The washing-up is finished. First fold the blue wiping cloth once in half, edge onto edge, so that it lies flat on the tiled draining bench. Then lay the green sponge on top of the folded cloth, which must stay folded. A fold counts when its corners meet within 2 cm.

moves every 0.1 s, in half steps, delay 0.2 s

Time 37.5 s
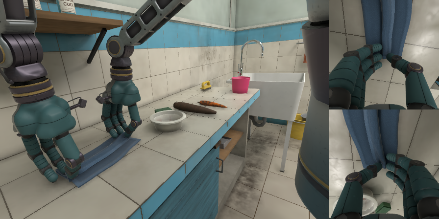C518 R448576417486599507415485551013t500479732i537520735m500520734r463520735e556442376 L416576358499599512586507449014t500523732i537480734m500480734r463480735e462389324

R503494498t500499500 L501484497
R503492498499500503500 L502474499
R503492498 L498474504
L497484507
R503498498 L493500507497500499500
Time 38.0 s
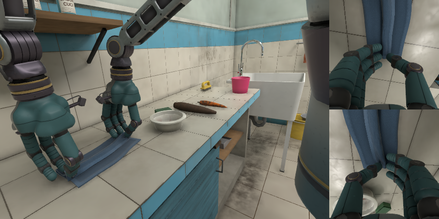C518 R448575417486599507415484551013t500478732i537520735m500520734r463520735e556441376 L416574358499599512585507449014t500522732i537480734m500480734r463480735e463387324

R502500499499500498500 L494512506
R502500499 L499518506496500498500
R503500498499500498500 L502518499
R507500496499500498500 L503510498497500499500
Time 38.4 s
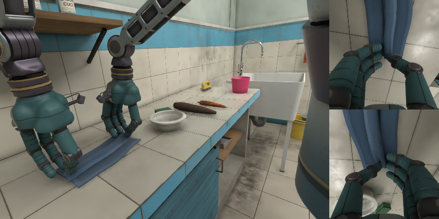C518 R448575417485599506415484551013t500478732i537520735m500520734r463520735e556441376 L415574360500599511585506448014t500522732i537480734m500480734r463480735e463388326

R510500494498500497500 L507502496497500499500t500501500
R514498491497500495500 L512498493
R517496489497500495500t500497500i500502500m500502500r500502500 L516500488t500504500i500498500m500498500r500498500
R522498486497500495500 L521498484500500500500t500505501
